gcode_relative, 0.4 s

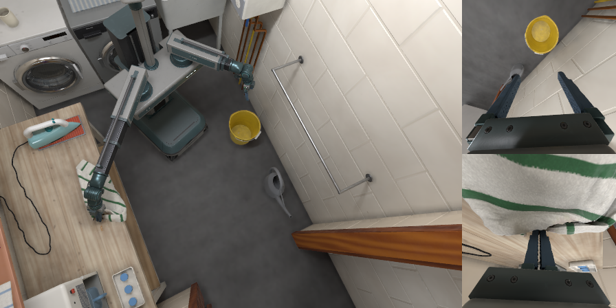R 439 -830 876, 25 -42 -87, 86 51 1, 3. L 485 366 853, 22 10 -97, -41 91 0, 80. Camera 889 -515 2547, -11 27 -96, 72 69 11

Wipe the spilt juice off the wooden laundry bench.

T1 G91 G1 X-44.8 Y22.7 Z0.1 A-0.1 B0.1 C-2.2 S5.4
T2 G91 G1 X0.0 Y0.2 Z0.0
